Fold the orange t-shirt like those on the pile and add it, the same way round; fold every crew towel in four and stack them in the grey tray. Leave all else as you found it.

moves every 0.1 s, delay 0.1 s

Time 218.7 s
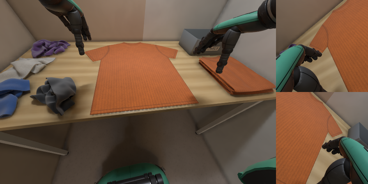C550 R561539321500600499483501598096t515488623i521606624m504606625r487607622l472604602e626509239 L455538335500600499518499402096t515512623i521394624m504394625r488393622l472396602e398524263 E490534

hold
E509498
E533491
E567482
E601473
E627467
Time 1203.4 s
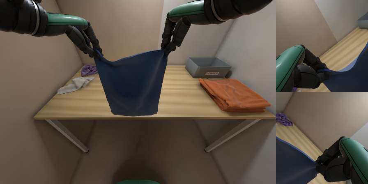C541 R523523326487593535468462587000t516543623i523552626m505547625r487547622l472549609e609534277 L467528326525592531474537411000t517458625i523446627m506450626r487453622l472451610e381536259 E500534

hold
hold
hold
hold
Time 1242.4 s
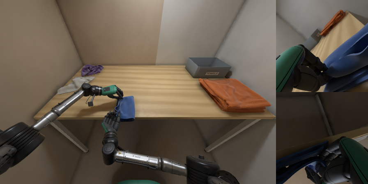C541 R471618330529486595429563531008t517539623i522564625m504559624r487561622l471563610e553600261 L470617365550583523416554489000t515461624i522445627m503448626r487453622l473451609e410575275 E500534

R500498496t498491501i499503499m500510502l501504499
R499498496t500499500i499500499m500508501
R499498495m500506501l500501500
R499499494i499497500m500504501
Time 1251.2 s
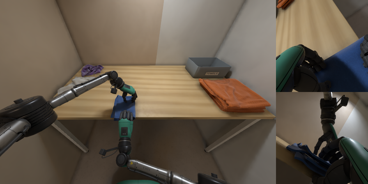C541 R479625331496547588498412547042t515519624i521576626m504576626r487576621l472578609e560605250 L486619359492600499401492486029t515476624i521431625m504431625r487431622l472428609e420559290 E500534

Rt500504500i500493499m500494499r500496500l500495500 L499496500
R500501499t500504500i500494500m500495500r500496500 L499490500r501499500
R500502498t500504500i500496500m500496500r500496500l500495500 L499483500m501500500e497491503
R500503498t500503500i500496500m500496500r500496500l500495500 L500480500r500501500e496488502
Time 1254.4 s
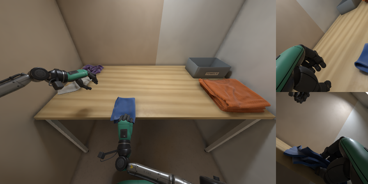C541 R479623328496546588498411546005t516537624i521557627m500556627r487551622l472549610e561605248 L435583356524593529441537429030t515476624i521430625m504430625r487430621l472428609e377546249 E500534

R501494501497500500500m505484492
R501491501496500500500
R501488502495500500500i497469485
R501485503495500500500m503483491
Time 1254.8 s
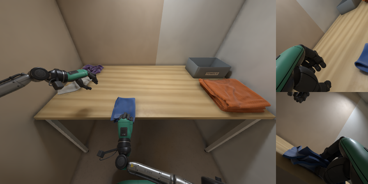C541 R479620328496551586498414551004t517537624i522557627m503556627r487549621l472549610e562605247 L435583356524593529441537429030t515476624i521430625m504430625r487430621l472428609e377546249 E500534

R500482504495500500500
R500480504494500500500
R501478505492500500500m505484492e500499504
R501476507491501500500e498499506
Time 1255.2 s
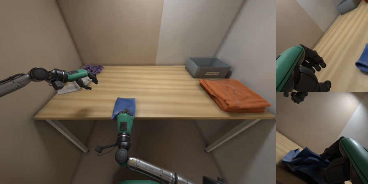C541 R479613329496558582498418558003t516537624i521557627m500555626r488548620l472549610e563605247 L435583356524593529441537429030t515476624i521430625m504430625r487430621l472428609e377546249 E500534

R501475509490501500500
R501474512488501500500
R501473514486501499500
R500473516486500499500
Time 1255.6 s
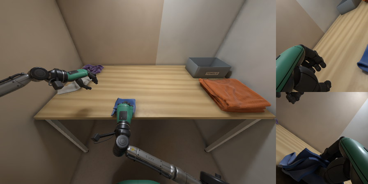C541 R480604333498570571498429570004t516537624i521556627m501555627r488548620l472549610e561605250 L435583356524593529441537429030t515476624i521430625m504430625r487430621l472428609e377546249 E500534

R500474517486500500500
R501475518486501500500
R502475519487502500500e479488523
R502477521488503500500e485482532
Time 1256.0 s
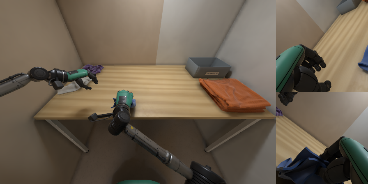C541 R480594340499583556498444583004t516536625i521556627m502555626r488548620l472549610e553602256 L435583356524593529441537429030t515476624i521430625m504430625r487430621l472428609e377546249 E500534

R503477522488504501500r501497499e491476539
R504478524488504501500t505545474e494471541
R506478525488505501500e497468540
R508479525488505501500e499465537
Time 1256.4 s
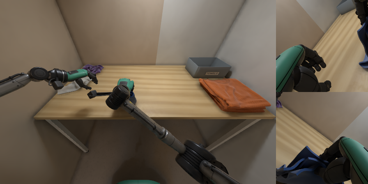C541 R481585349501591541503459591004t516536625i521556627m502554626r488548621l472549610e548593270 L435583356524593529441537429030t515476624i521430625m504430625r487430621l472428609e377546248 E500534

R509479524488505501500e500464533
R510480523490505501500e500466528
R511481521492506501500e500469523
R514482520493507501500e504470521
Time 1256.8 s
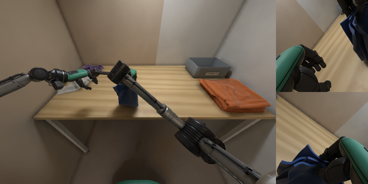C541 R485578358503596527510473596004t516536625i521556627m502554626r488548621l472549610e548579284 L435583356524593529441537429030t515476624i521430625m504430625r487430621l472428609e377546249 E500534

R517482519494508501500e507469519
R521483519495509501500e506474515
R523483518496509502500
R525485516495509502500
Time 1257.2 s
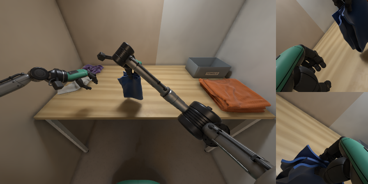C541 R492571366504598518522481596004t516536625i521555627m502554626r488548621l472549610e550567291 L435583356524593529441537429030t515476624i521430625m504430625r487430621l472428609e377546248 E500534

R525485514495509501500
R526486512496509501500
R526488509496508501500
R527490506497508500500
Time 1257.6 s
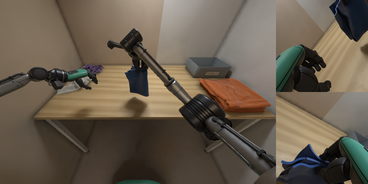C541 R501566371504599512533487594004t516536625i521555627m502554626r488548621l472549610e550561294 L435583356524593529441537429030t515476624i521430625m504430625r487430621l472428609e377546248 E500534

R526491504498507500500e513490504
R527491503499507500500e519489504
R528491503499506500500e522487504
R528492503499506501500e522488503
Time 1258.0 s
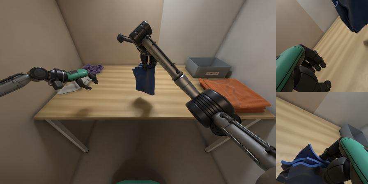C541 R512562373504600509543490590004t515536625i521555627m502554626r488548621l472549610e555558296 L435583356524593529441537429030t515476624i521430625m504430625r487430621l472428609e377546248 E500534

R527493503499506501500e521488502
R525494502499506500500e519488501
R522494502499505500500e518488500
R520495502499504501500e517489500
